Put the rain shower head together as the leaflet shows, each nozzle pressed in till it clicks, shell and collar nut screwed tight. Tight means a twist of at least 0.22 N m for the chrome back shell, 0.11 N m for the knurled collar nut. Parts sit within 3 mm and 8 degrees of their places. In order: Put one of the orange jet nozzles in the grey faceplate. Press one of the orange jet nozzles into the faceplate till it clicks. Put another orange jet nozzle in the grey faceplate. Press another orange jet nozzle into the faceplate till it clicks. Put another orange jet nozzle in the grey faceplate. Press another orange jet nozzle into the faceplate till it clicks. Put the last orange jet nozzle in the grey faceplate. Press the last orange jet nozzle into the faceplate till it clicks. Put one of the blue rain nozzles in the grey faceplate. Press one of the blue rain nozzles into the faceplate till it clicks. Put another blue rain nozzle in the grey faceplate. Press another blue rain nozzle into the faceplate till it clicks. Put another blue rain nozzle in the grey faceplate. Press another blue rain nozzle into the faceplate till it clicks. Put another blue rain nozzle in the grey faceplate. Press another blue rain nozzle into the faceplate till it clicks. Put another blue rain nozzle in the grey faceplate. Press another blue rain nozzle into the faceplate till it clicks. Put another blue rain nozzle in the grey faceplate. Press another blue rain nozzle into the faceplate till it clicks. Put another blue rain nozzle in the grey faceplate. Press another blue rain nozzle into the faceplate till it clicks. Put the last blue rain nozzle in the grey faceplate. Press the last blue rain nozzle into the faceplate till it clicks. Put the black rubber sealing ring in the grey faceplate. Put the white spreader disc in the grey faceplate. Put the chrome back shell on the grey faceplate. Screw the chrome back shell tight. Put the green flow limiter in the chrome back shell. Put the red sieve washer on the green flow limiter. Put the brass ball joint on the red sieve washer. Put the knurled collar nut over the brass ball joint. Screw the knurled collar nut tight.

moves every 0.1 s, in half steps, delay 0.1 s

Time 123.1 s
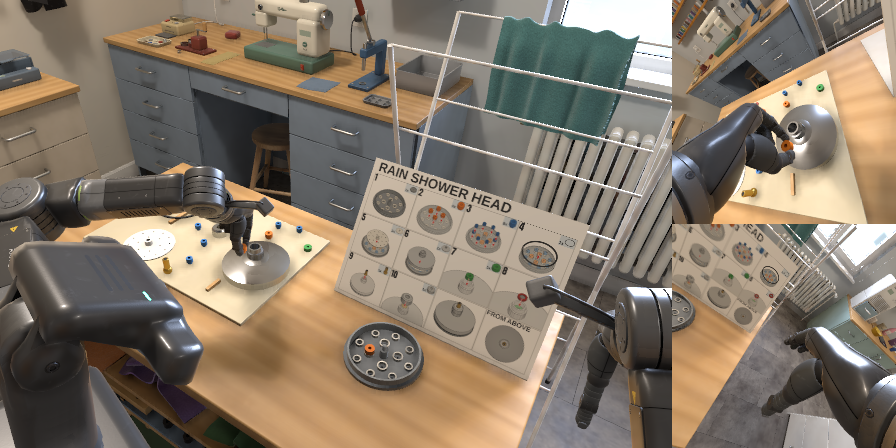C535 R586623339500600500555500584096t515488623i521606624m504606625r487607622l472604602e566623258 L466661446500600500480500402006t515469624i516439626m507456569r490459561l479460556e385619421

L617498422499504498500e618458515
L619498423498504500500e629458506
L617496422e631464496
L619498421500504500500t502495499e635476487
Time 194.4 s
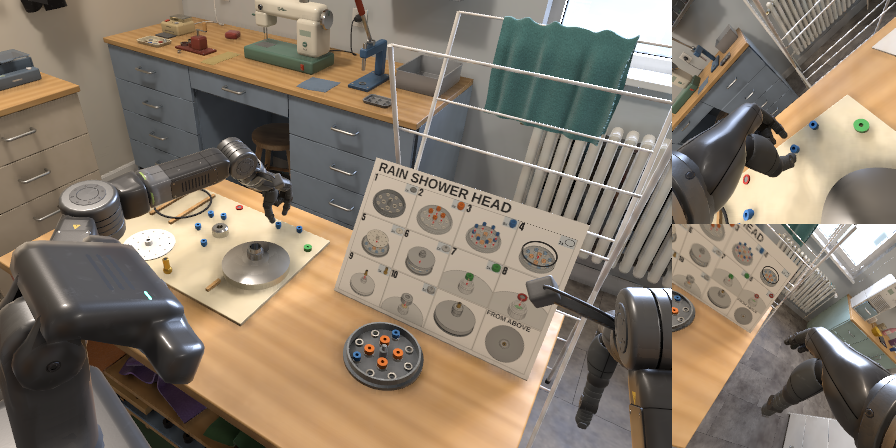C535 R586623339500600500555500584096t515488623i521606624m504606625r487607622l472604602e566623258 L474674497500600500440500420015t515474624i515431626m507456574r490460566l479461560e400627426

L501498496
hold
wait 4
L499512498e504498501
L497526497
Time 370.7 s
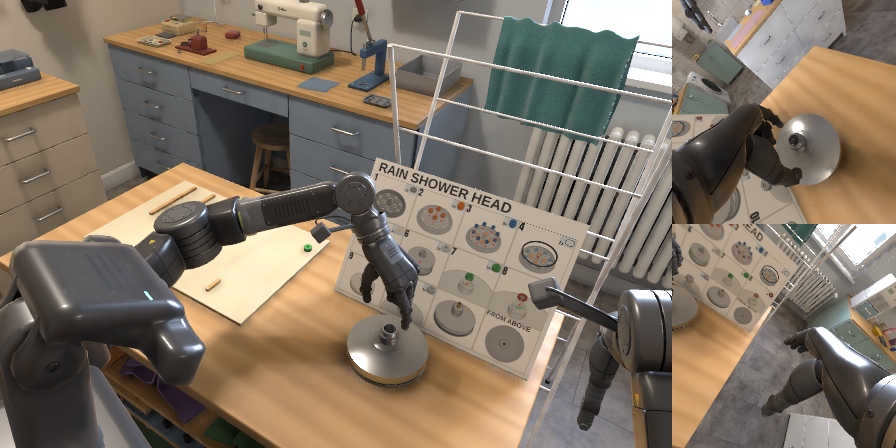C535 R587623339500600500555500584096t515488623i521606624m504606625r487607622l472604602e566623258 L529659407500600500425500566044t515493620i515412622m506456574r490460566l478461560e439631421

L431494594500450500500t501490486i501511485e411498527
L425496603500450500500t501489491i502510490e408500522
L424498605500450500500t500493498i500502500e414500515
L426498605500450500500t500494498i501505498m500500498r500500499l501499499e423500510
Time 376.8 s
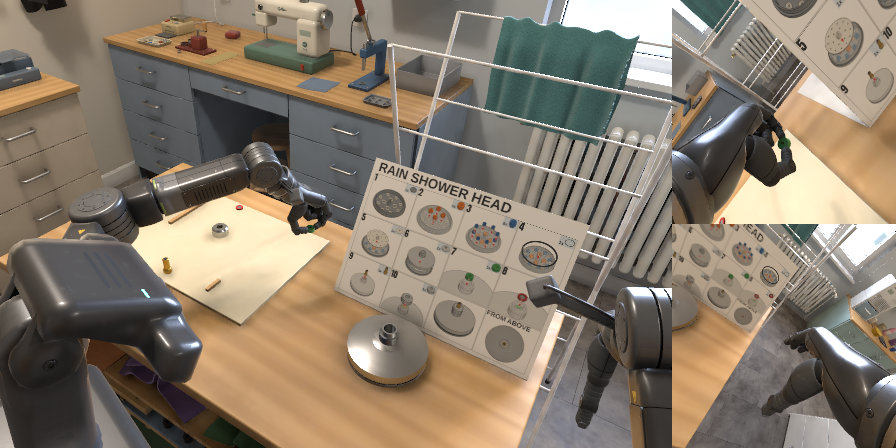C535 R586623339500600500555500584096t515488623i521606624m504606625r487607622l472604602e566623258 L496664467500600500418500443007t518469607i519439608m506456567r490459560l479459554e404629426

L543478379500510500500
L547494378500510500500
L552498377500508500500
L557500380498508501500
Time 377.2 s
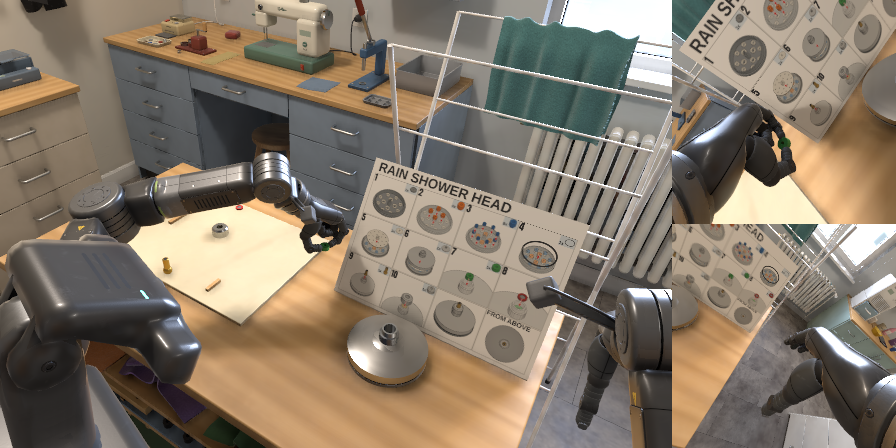C535 R586623339500600500555500584096t515488623i521606624m504606625r487607622l472604602e566623258 L506661442500600501414501449007t518469607i519439608m506456567r490459559l479459554e407628426

L564498384498508501500e563484497
L572498388500508500500
L575498391500510500500
L572500401498510500500
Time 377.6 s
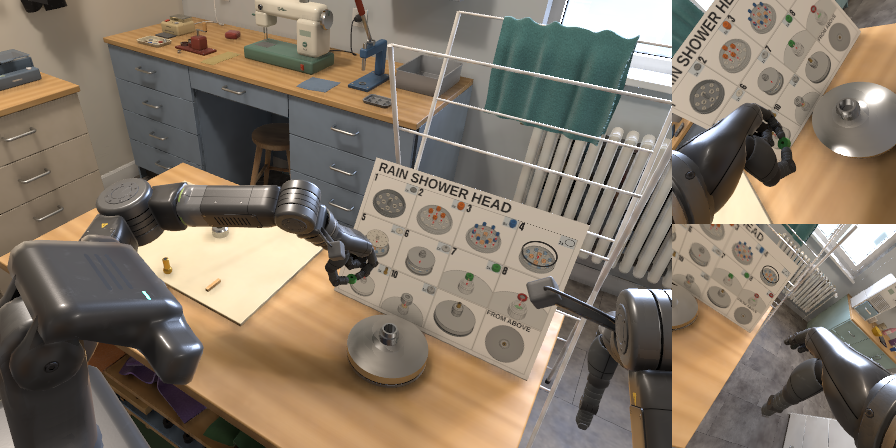C535 R586623339500600500555500584096t515488623i521606624m504606625r487607622l472604602e566623258 L520662418499600500411500454007t518469607i519439608m506456567r490459559l479459554e422625425

L568504412499508498500
L555512427500508498500e569496480
L538518446500508500500
L522522469500506500500
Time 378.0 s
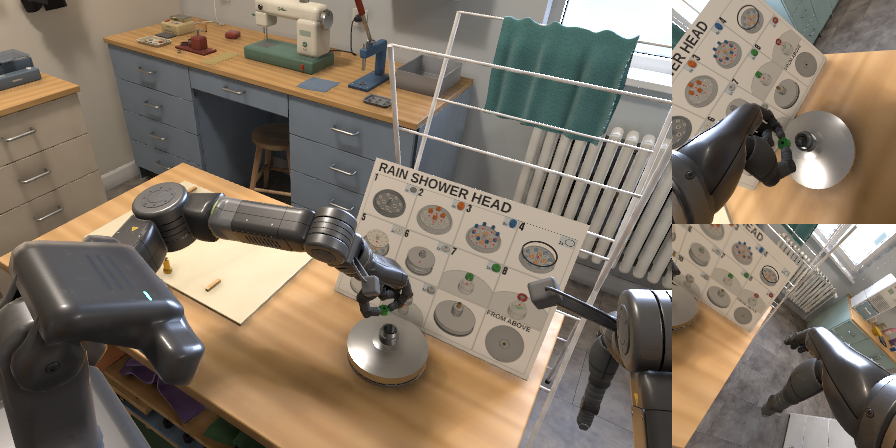C535 R587623339500600500555500584096t515488623i521606624m504606625r487607622l472604602e566623258 L533664403499600500408500460007t518469607i519439608m506456567r490459559l479459554e436624421

L507524487
L499516498
L496504499500502498500
hold
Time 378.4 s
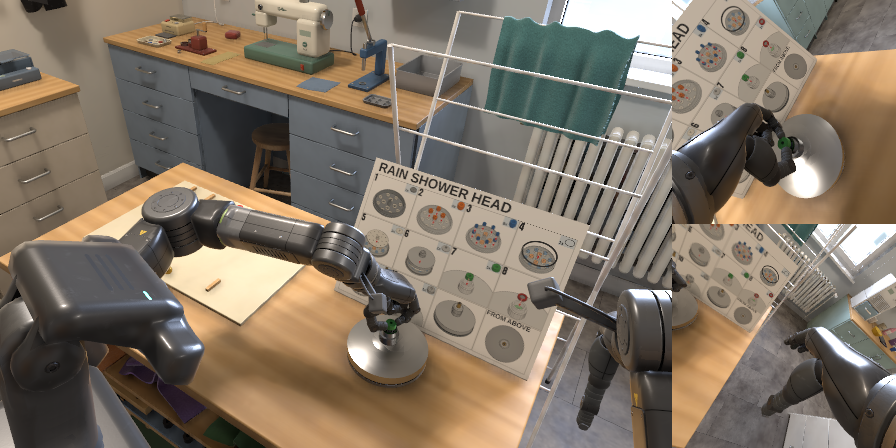C535 R586623339500600500555500584096t515488623i521606624m504606625r487607622l472604602e566623258 L534668401500600500408500461007t518469607i519439608m506456567r490459559l479459554e438626421

hold
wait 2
L498498501
L497498503
hold
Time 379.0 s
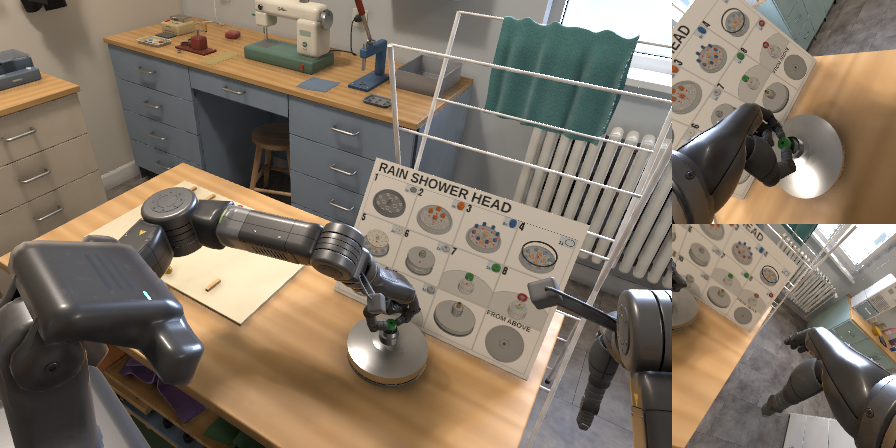C535 R586623339500600500555500584096t515488623i521606624m504606625r487607622l472604602e566623258 L534668401500600500408500462007t518469607i519439608m506456567r490459559l479459554e437626421

hold
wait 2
Lt498498499
hold
hold
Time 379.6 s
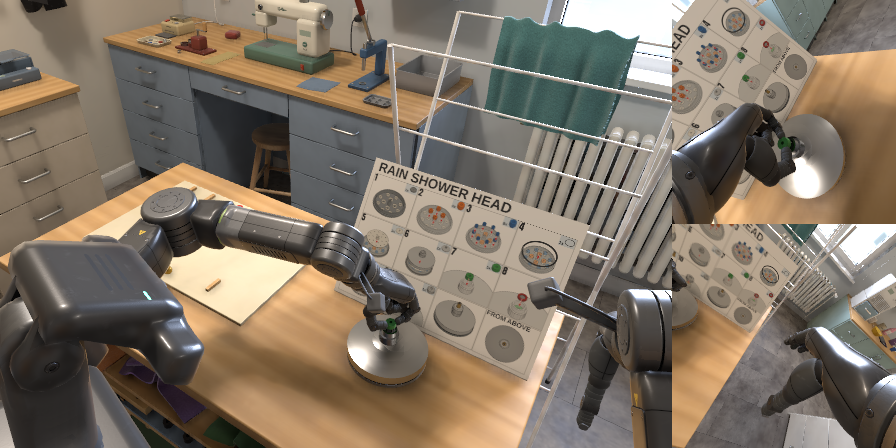C535 R586623339500600500555500584096t515488623i521606624m504606625r487607622l472604602e566623258 L534668401500600500408500462007t517469607i519439608m506456567r490459559l479459554e437626421

L496502499502500499500
L496508501
L498510501502500499500
L498506501
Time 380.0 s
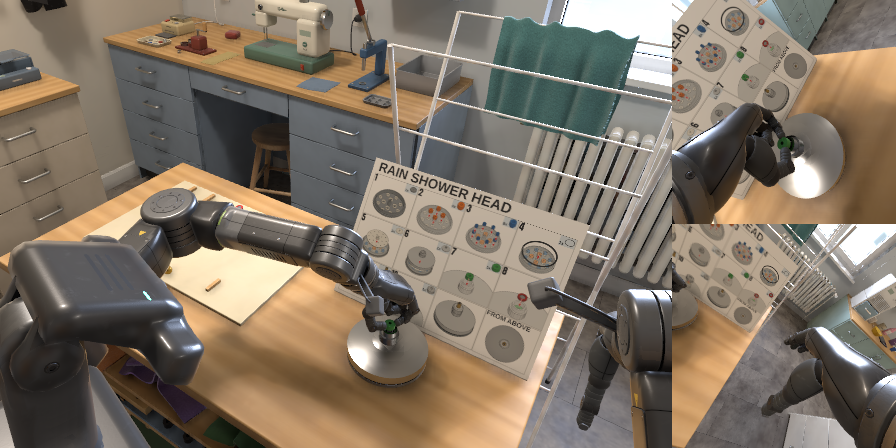C535 R586623339500600500555500584096t515488623i521606624m504606625r487607622l472604602e566623258 L534669401501600502408501461007t517469607i519439608m506456567r490459559l479459554e437627421

L498504500
hold
Lt501498499i500505498
hold
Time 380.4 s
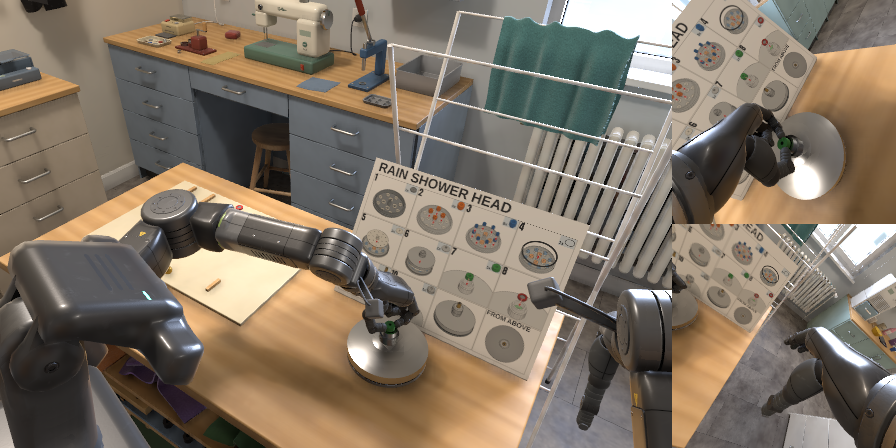C535 R586623339500600500555500584096t515488623i521606624m504606625r487607622l472604602e566623258 L534670401501600502408502462007t517469607i518439608m506456567r490459559l479459554e437628421

hold
Lt500499499i501502499
Lt499500500i501500500
Lt499501500i500499500
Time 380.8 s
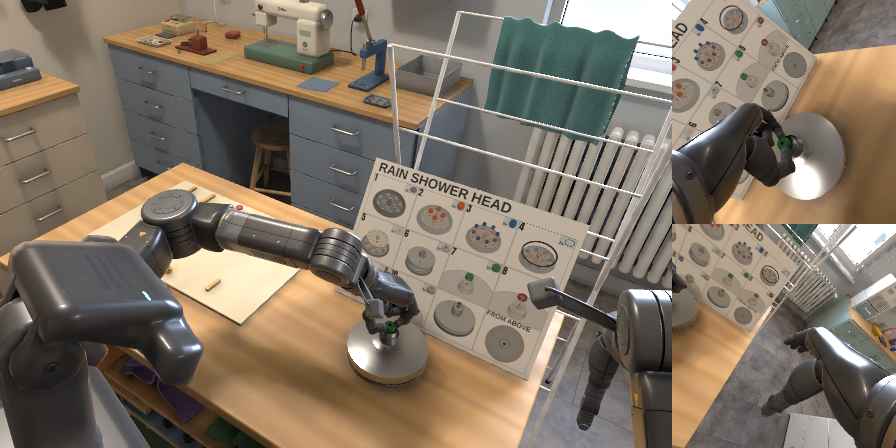C535 R586623339500600500555500584096t515488623i521606624m504606625r487607622l472604602e566623258 L534670401501600502408502462007t517469607i519439608m506456567r490459559l479459554e437628421

Lt499502500i499498500
Lt500503500i500497500
Lt500503500i500497500
Lt500508500i499491500m500501503r500500502l500500502
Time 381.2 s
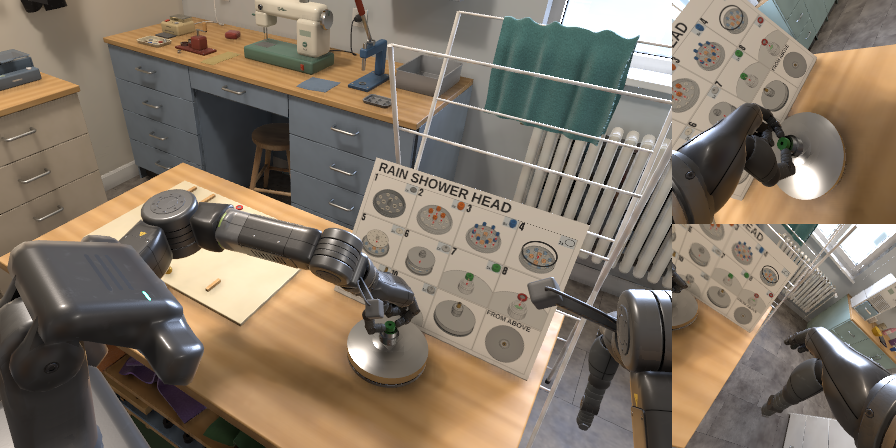C535 R586623339500600500555500584096t515488623i521606624m504606625r487607622l472604602e566623258 L534670401501600502408501461012t517472607i518436608m506456567r490459559l479459554e437628421

Lt500508500i499491500m500501505r500502503l500502503
Li499494500m500500505r500502503
Lt500499500i499500500m500500504r500501503l501502503
L496494499i500502500m500500503l500500502
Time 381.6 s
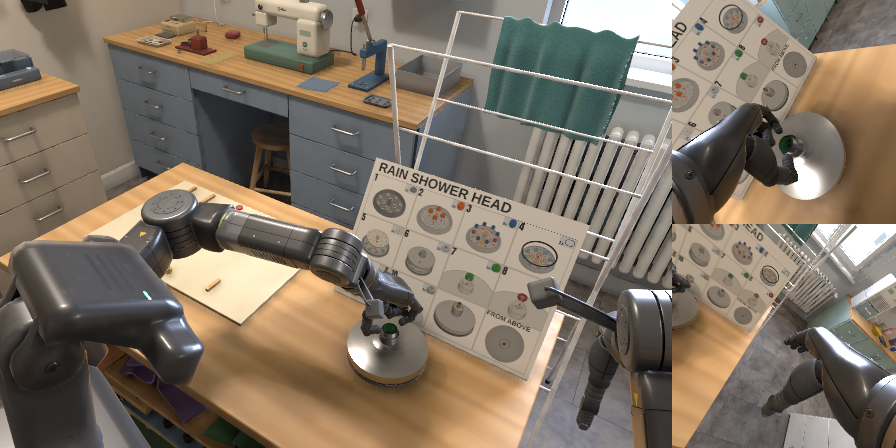C535 R586623339500600500555500584096t515488623i521606624m504606625r487607622l472604602e566623258 L534670401501600502408501461022t517479607i517428608m506456572r490461563l478461557e437628421

L498488500496500501500r500500502l501500502
L498474500495498503500r500500502
L498460500498496501500
L486454513500492500500r500499501l500500501
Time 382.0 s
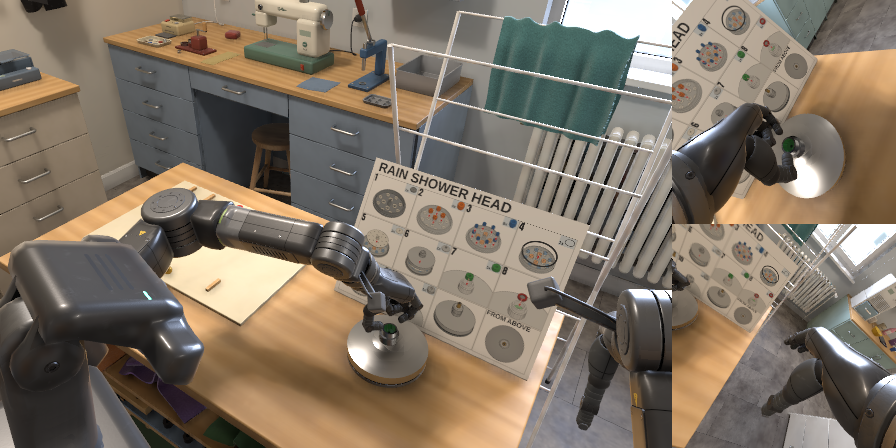C535 R586623339500600500555500584096t515488623i521606624m504606625r487607622l472604602e566623258 L534666401500600500408499460018t517476607i517430608m506457574r490460565l479461559e438626421

L467456539500486500500e469476507
L446466569500480500500e447480513
L430480590500478500500
L421494602500478500500
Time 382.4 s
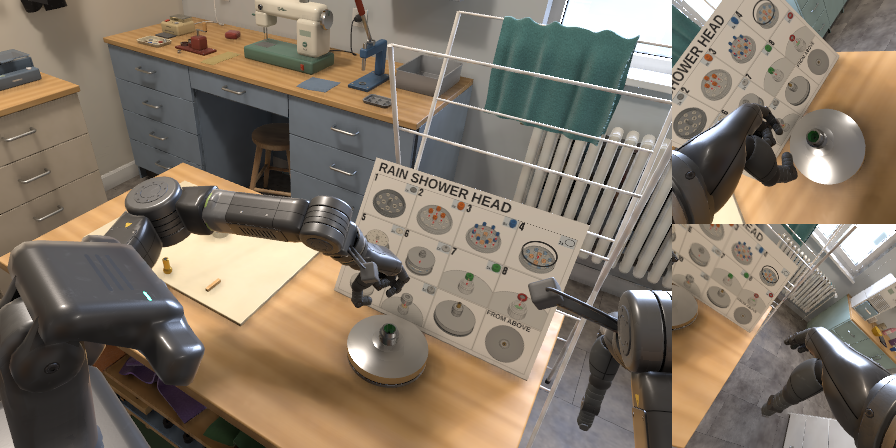C535 R586623339500600500555500584096t515488623i521606624m504606625r487607622l472604602e566623258 L525659414500600500414500449018t517476607i517430608m506457574r490460566l479461560e428622423

L415496607500478500500
L415496607500480500500
L415498607500480500500e422506505
L418500605500480500500
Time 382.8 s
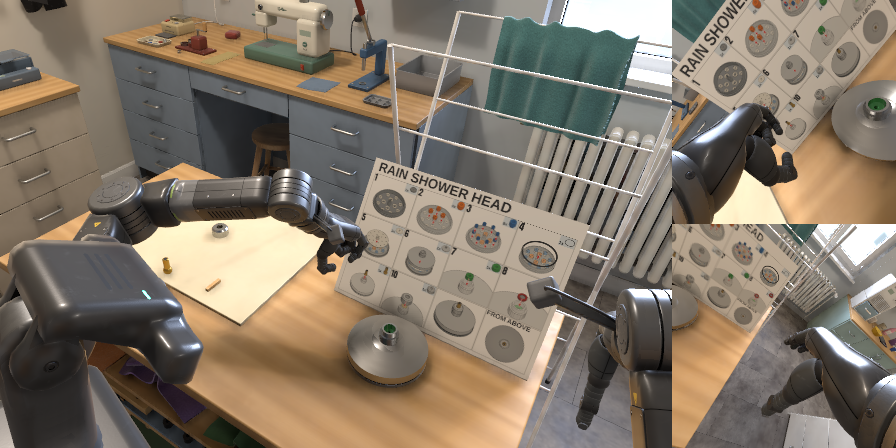C535 R586623339500600500555500584096t515488623i521606624m504606625r487607622l472604602e566623258 L508659436500600499423500437018t517476607i517430608m506457574r490460566l479461560e410625426

L418498605500478500500
L417498607500478500500
L418498605502478500500
L417498607502478500500e458502494
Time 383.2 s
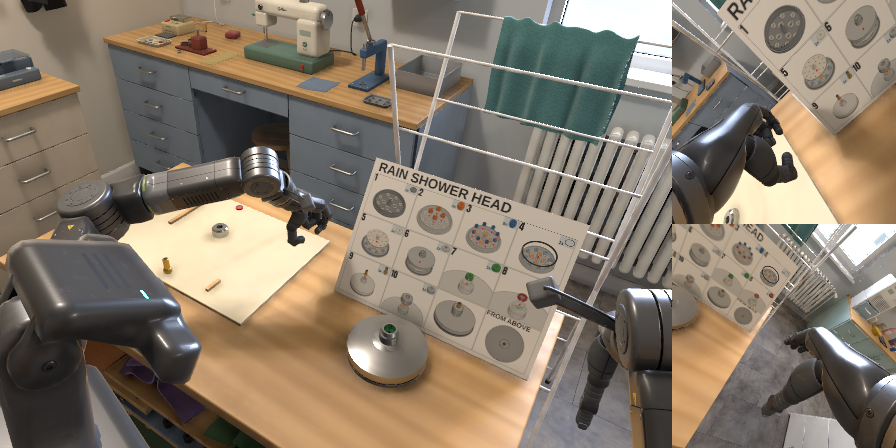C535 R586623339500600500555500584096t515488623i521606624m504606625r487607622l472604602e566623258 L491659459500600499434500425018t517476607i517430608m506457574r490460566l479461560e398627425

L418496605502480500500
L416496605500478500500
L416500605500478502500
L420498606502478500500
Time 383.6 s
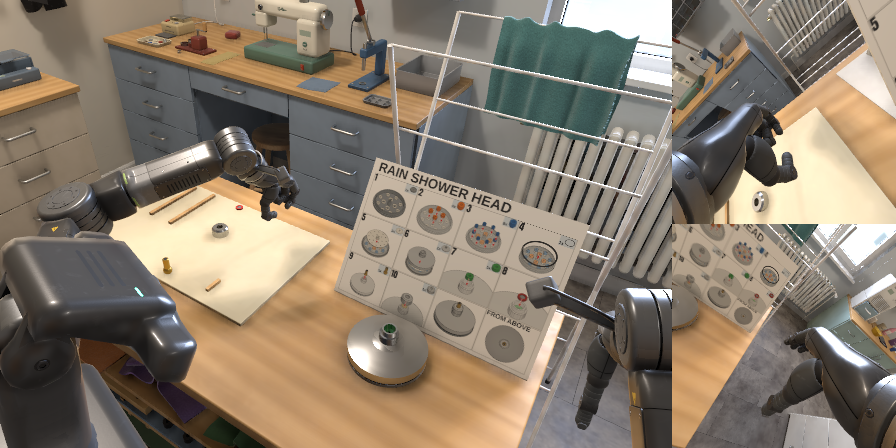C535 R586623339500600500555500584096t515488623i521606624m504606625r487607622l472604602e566623257 L473659481500600499446499416018t517476607i517430608m506457574r490460566l479461560e393628424

L420496606502480500500
L418498603502480500500e514494503
L418500603502478500500e526490504
L424516596502478500500
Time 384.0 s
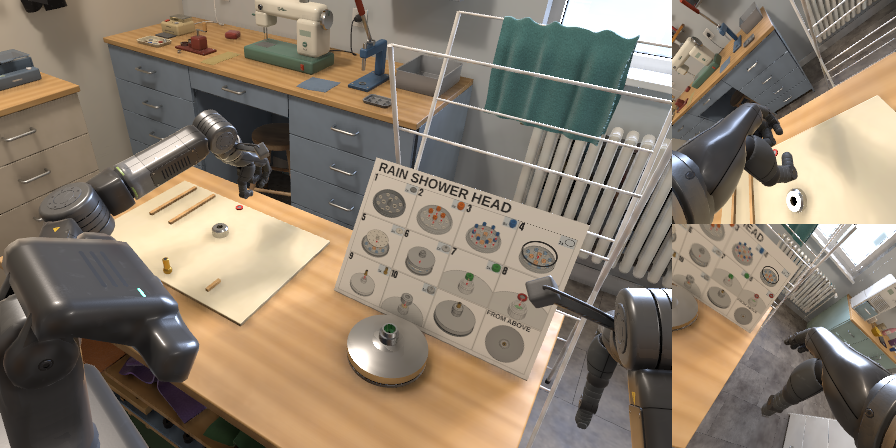C535 R586624339500600500555500584096t515488623i521606624m504606625r487607622l472604602e566623258 L456660504500600499459499409018t517476607i517430608m506457574r490460566l479461560e395627425

L435540585502478500500
L451564562502478500500
L472572536504478501500
L488568515504482501500
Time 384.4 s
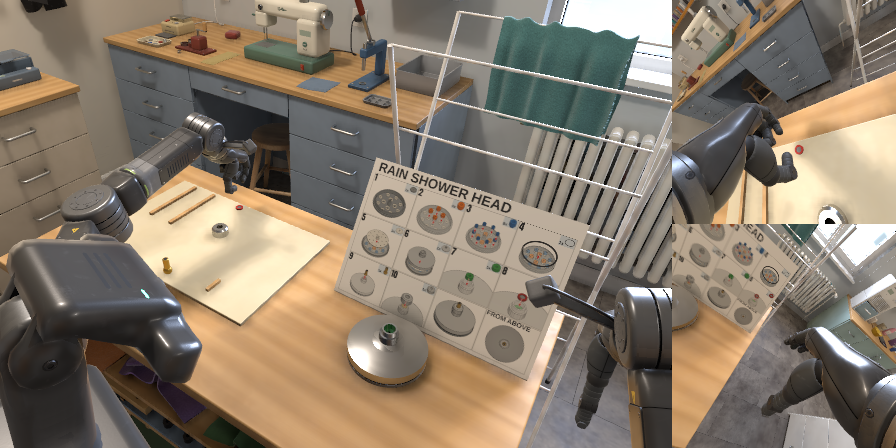C535 R586623339500600500555500584096t515488623i521606624m504606625r487607622l472604602e566623258 L445673518500600499476499403018t517476607i517430608m506457574r490460566l479461560e402631426

L497554503502488500500
L500532500
hold
hold
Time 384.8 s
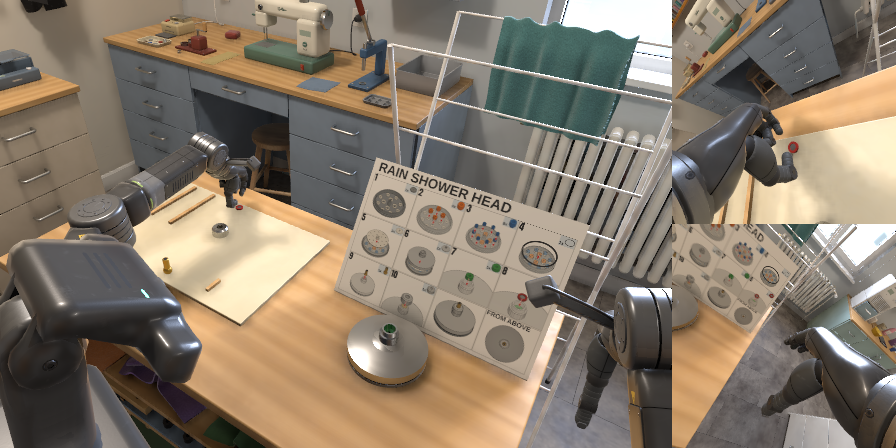C535 R586623339500600500555500584096t515488623i521606624m504606625r487607622l472604602e566623258 L445680519500600499479499402018t517476607i517430608m506457574r490460566l479461560e402635426

hold
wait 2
L501496494
hold
hold
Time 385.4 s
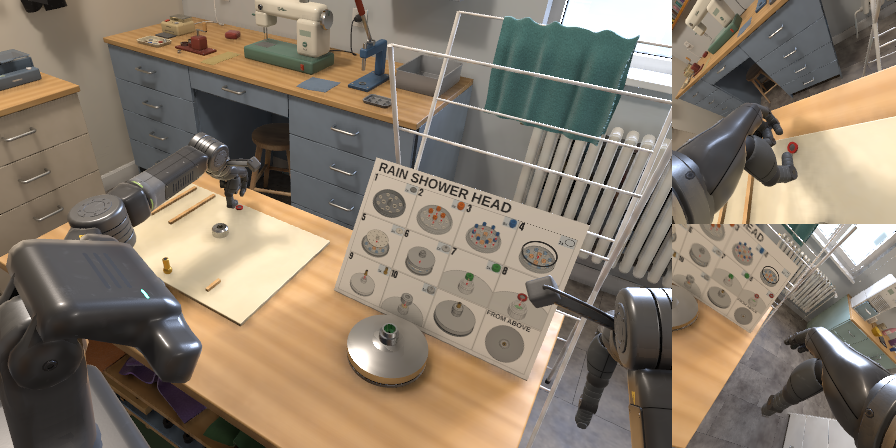C535 R586623339500600500555500584096t515488623i521606624m504606625r487607622l472604602e566623258 L446680519500600499479499402018t517476607i517430608m506457574r490460566l479461560e402635426

hold
hold
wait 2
L499514496
L497530495
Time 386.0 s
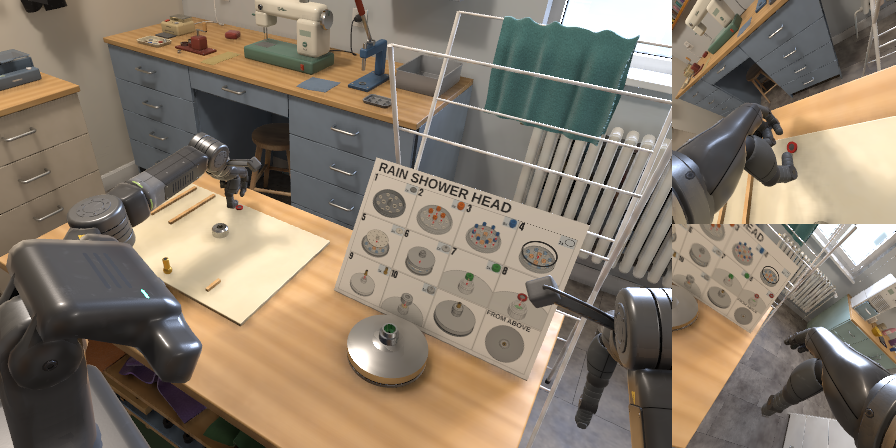C535 R586623339500600500555500584096t515488623i521606624m504606625r487607622l472604602e566623258 L446681518500600499479499402018t517476607i517430608m506457574r490460566l479461560e402635426

L497530495
L499518498
hold
L501498496
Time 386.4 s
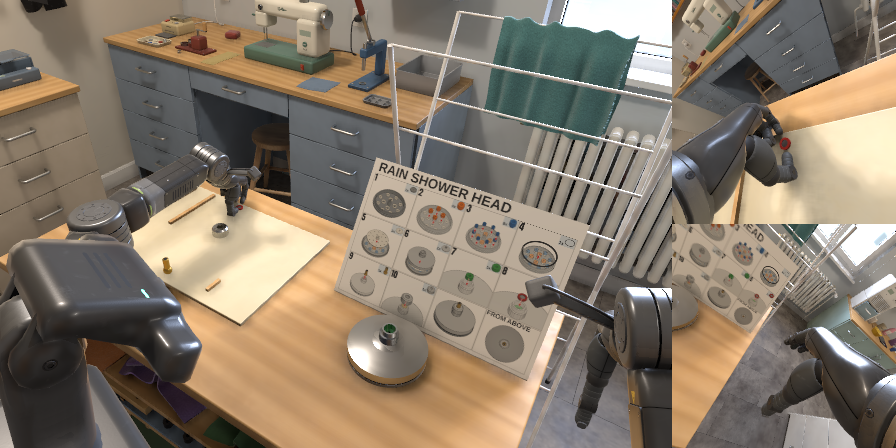C535 R586623339500600500555500584096t515488623i521606624m504606625r487607622l472604602e566623258 L445685518500600499479500402018t517476607i517430608m506457574r490460566l479461560e401637426

hold
hold
L499498498t501497500i500503500
Lt501495500i500505500
hold
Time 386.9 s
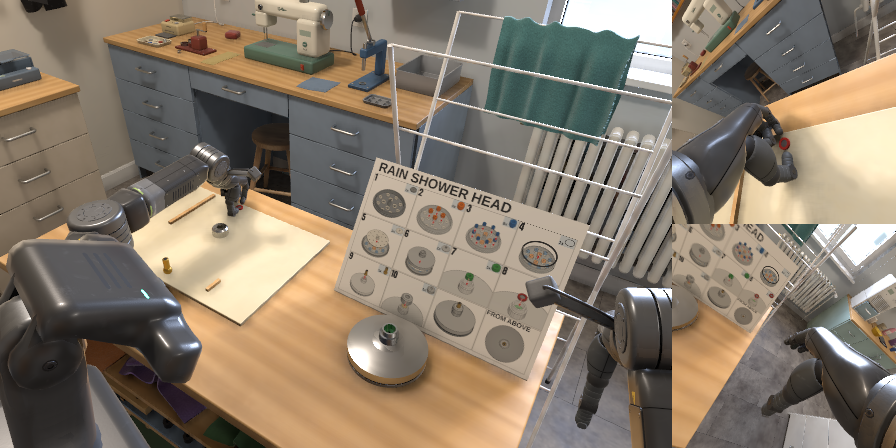C535 R586623339500600500555500584096t515488623i521606624m504606625r487607622l472604602e566623258 L445686518500600499479500402015t517474607i517433607m506457574r490460566l479461560e401637426

Li500505500
Li501505500
Lt500498499i501505500
Lt500497499i501505500
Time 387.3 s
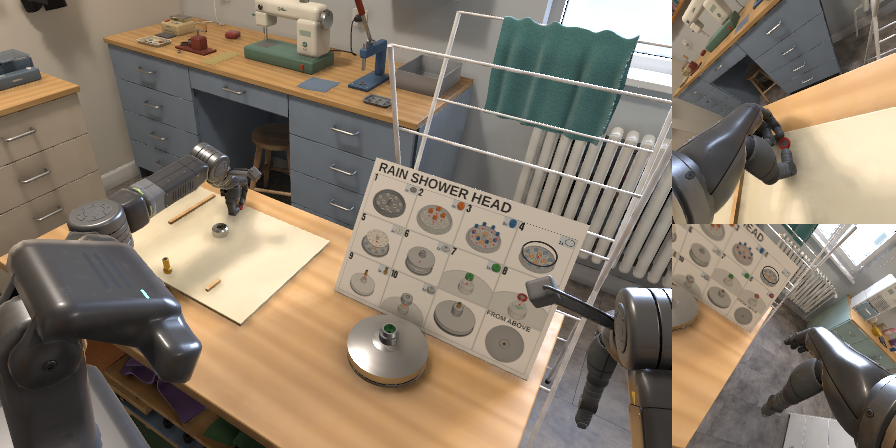C535 R586623339500600500555500584096t515488623i521606624m504606625r487607622l472604602e566623258 L445686518500600499479499402008t518470606i518439608m506457574r490460566l479461560e401637426

Lt500497500i500505500
Lt500501500i500501500
Lt500498499i500502498m500500499r500500499l500500499
L499500498t500497498i500503497m500500497r500500497l501500497
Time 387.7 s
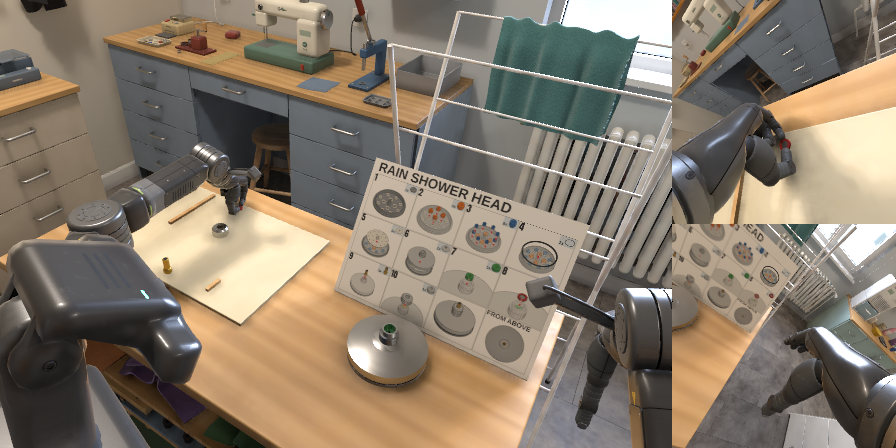C535 R586623339500600500555500584096t515488623i521606624m504606625r487607622l472604602e566623258 L445685518500600499479499402007t518470606i518440608m506457574r490460566l478461560e401637426

Lt500496498i500504498
Lt500497499i501505498m500500497r500500497l501499497
Lm500500497r500500497l501500497
Lm500500497l500500498
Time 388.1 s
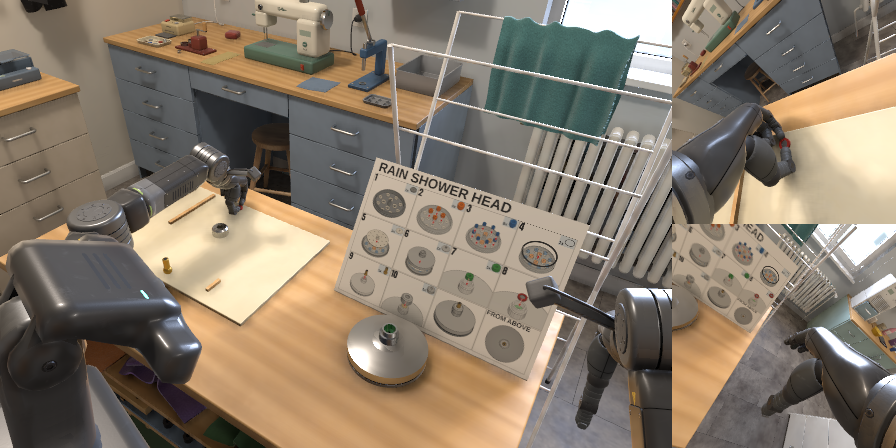C535 R586623339500600500555500584096t515488623i521606624m504606625r487607622l472604602e566623258 L445685518500600499479500402006t518469606i518439608m506456570r490460562l479461556e401637426

L500498498m500500497r500500497l500500498
L500492498502500500500
L500482498m500500497r500499498l500499498
L499466498502502499500
